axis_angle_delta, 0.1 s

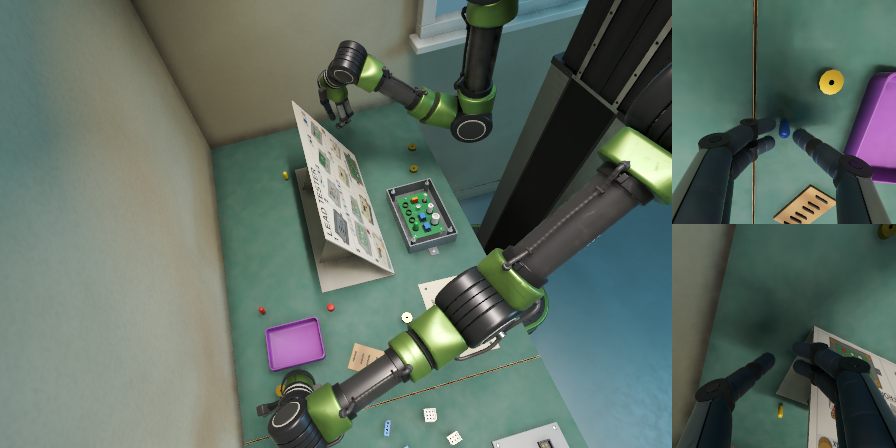R 334 -428 123, 0 0 -100, -35 94 0, 18, tips 0 -18 146, 12 17 146, -12 17 146. L 682 242 31, 0 0 -100, -13 -99 0, 18, tips 0 18 145, 12 -17 147, -12 -17 146. Base. Camera 592 390 926, -12 -51 -85, -92 38 -9

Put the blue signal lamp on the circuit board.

right position: 0.0 0.0 0.0; gripper: 1.8; thumb: 0.0 0.1 0.0; index: 0.0 0.1 0.0; middle: 0.0 0.0 0.0
left position: 0.0 0.0 -0.1; rotation: 0.01 -0.94 0.35 0.1; gripper: 1.6; thumb: 0.0 -0.2 0.0; index: 0.0 0.2 0.0; middle: 0.0 0.2 0.0
base: 0.0 0.0 0.0
